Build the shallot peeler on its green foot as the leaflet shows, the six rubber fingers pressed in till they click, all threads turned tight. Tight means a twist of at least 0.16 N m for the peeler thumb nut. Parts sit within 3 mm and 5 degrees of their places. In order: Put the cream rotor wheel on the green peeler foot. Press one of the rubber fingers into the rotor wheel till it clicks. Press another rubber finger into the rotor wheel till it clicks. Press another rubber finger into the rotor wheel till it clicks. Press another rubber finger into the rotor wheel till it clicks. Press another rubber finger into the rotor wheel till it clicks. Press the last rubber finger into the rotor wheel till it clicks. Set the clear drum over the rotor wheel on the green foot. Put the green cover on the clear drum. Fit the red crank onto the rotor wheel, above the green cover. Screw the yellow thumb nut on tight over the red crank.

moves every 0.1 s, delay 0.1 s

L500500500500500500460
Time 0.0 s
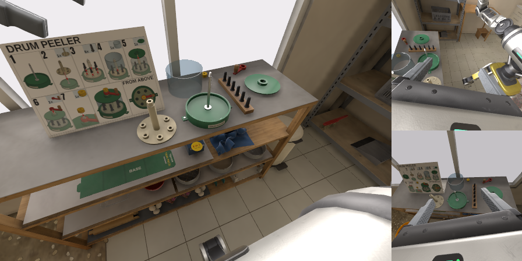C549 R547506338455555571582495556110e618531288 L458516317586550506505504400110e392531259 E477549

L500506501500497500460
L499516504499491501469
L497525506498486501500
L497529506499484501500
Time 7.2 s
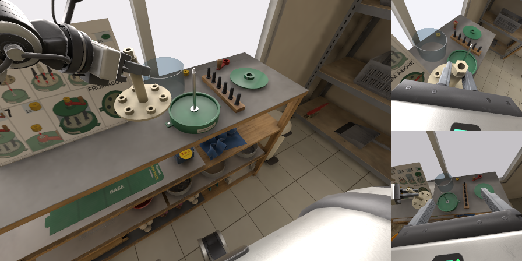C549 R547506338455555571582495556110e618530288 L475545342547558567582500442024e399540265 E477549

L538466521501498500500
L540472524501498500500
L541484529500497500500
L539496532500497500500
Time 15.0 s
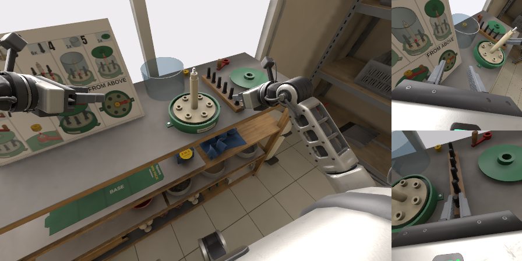C549 R538592369460560569586500551012e590590274 L436566338538557572589500454052e380544236 E477549

R483479501500494500500
R468479502500490500500
R458481503500488500500e484496530
R453485503500487501500e478497530
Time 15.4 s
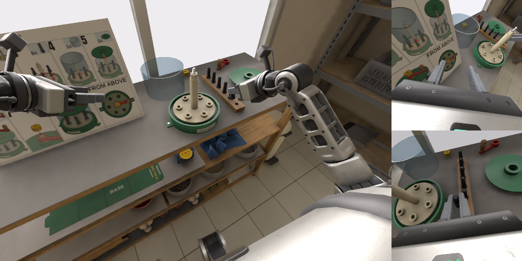C549 R528583370453560565580499559012e587587284 L436566338538557572589500454052e380544236 E477549

R451488502500487501500e477496528
R453492502500487500500e477495525
R463500502500489500500
R476507501500492501500
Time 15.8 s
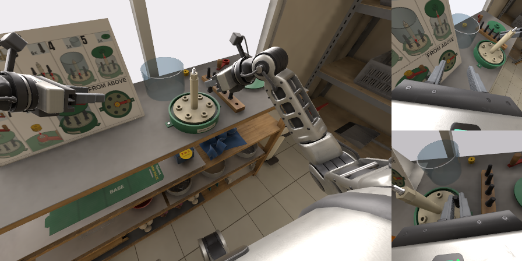C549 R507579371441560554567500574012e577586295 L436566338538557573589500454052e380544236 E477549

R488506500
hold
hold
hold
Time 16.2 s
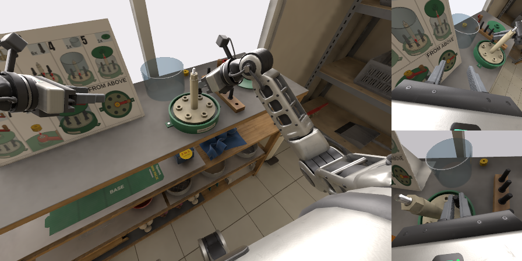C549 R503581371438559551564500577012e576586295 L436566338538557572589500454052e380544236 E477549

hold
R501506499500500499500
R502511499
R501513499
R501513500
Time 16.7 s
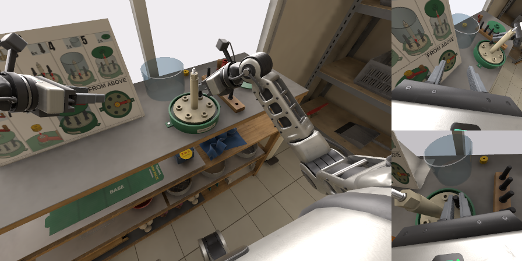C549 R503584371438559551564500577013e576587294 L436566338538557573589500454052e380544236 E477549

R500516500
R500519500
R500517500
R501516500
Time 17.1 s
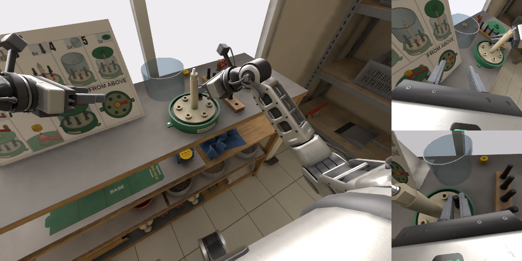C549 R503586372437557553564499577013e577588293 L436566338538557573589500454052e380544236 E477549

R501509500
R500503500
R500501500
L500499500
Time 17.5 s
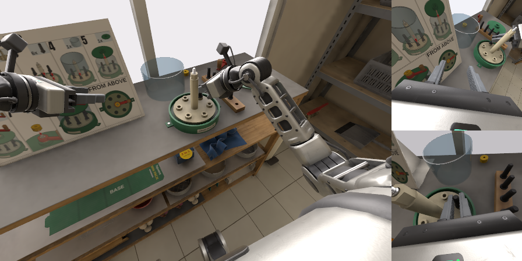C549 R503586371438559552564500577013e577587293 L436566338538557572589500454052e380544236 E477549

hold
hold
R501500500500499499513
hold
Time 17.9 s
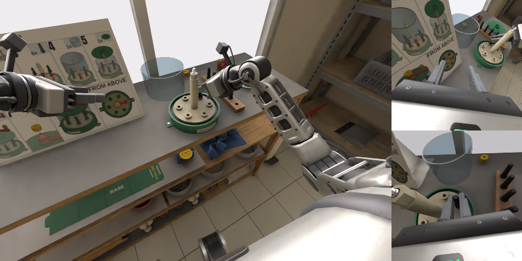C549 R503586371438560551564500577013e577587293 L436566338538557572589500454052e380544236 E477549

R500500500500500500500
hold
R500498499
R505489496
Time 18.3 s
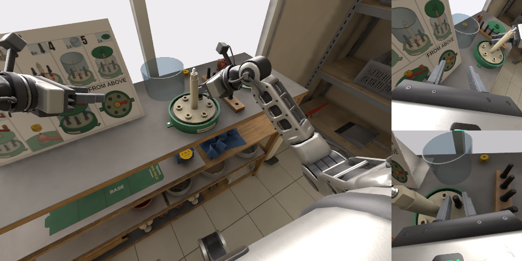C549 R503585371438560551563500577026e577587293 L436566338538557572589500454052e380544236 E477549

R512481494500501500500
R527483498500507500503e512498496
R542492504500513500500e517500487
R552502507500516500500e521501480
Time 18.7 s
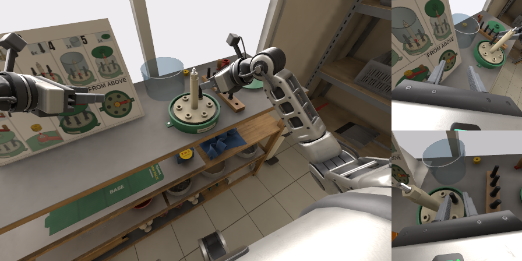C549 R512579370442560555569499573029e580586293 L436566338538557572589500454052e380544236 E477549

R554507508500516500500e520502477
R547509507500514500500
R535507505500511500500
R519504503500506500500
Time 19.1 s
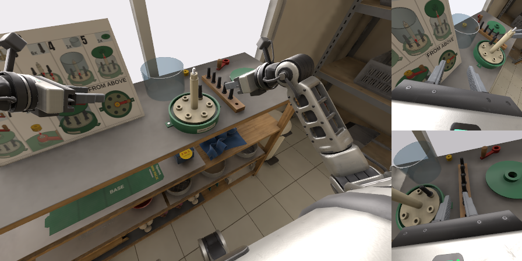C549 R535582373456560568584500554029e589587282 L436566338538557572589500454052e380544236 E477549

R506502501500502500500
hold
hold
R497506503
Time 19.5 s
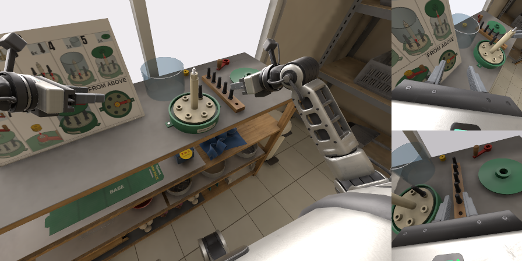C549 R536583373458559568585500553029e590587281 L436566338538557572589500454052e380544236 E477549

R495513507
R494516508
R494516508
R495516507
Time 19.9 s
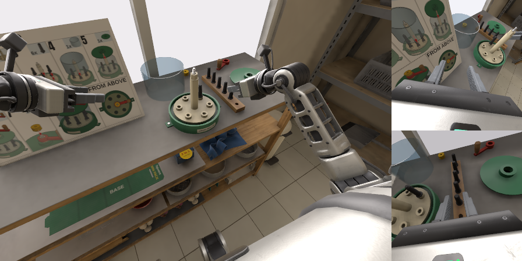C549 R534589376458560568585500553029e587588282 L436566338538557572589500454052e380544236 E477549

R496514506
R498508504
hold
hold
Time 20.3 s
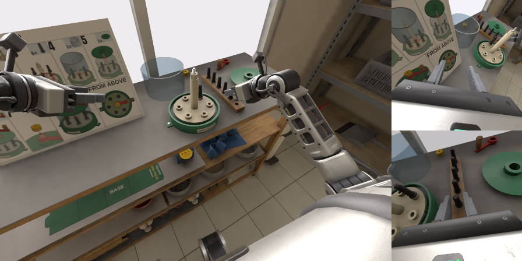C549 R533593378458560568585500553029e586589282 L436566338538557572589500454052e380544236 E477549

R500500500499500500471
R500500500
hold
hold
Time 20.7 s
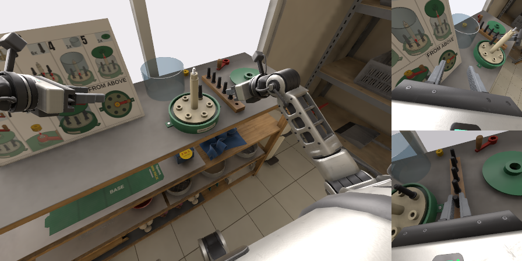C549 R533593378458560568585500553013e586589282 L436566338538557572589500454052e380544236 E477549

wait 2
R499490499500499500500
R495480496500497500500
R483476487500492500500
R471476477500487500500
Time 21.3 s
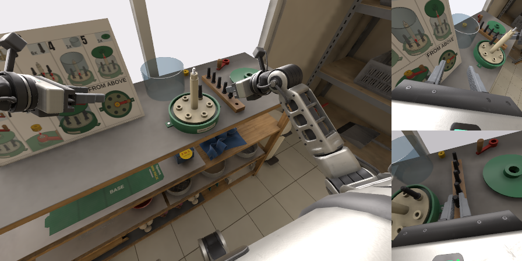C549 R531587377455560566583500556012e587587285 L436566338538557572589500454052e380544236 E477549

R463479470500485500500e496499507
R460485468500485500500
R467496474500487500500
R477505482500489501500
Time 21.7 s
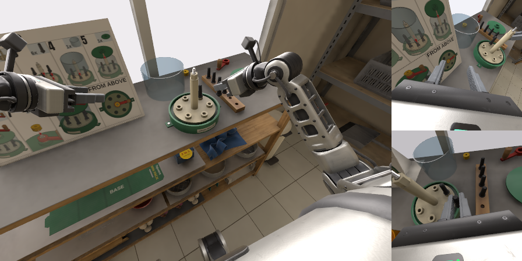C549 R517580366444560557571500570012e585587287 L436566338538557572589500454052e380544236 E477549

R489507491500494501500
R497503497
hold
hold
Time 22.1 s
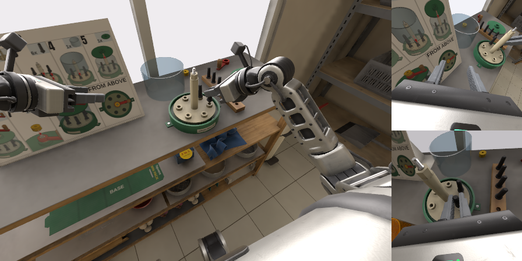C549 R511581361438560551564500577012e585587286 L436566338538557572589500454052e380544236 E477549

R500505501
R501510501
R501513500
R500512500
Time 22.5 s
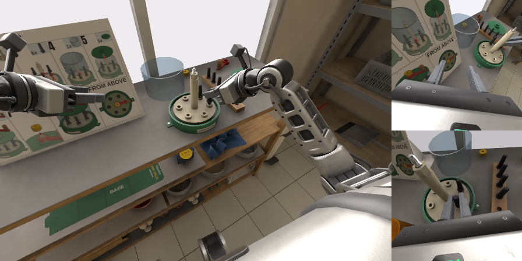C549 R511583361438560551564500577013e585588285 L436566338538557572589500454052e380544236 E477549

R500515500
R500519500
R500516500
R501515500
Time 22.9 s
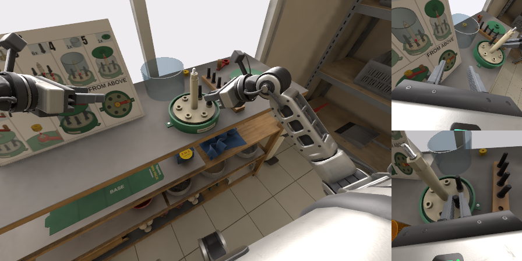C549 R511586361437557553564500577013e585589283 L436566338538557573589500454052e380544236 E477549

R500508500497499497500
R500502500
R500500500
hold
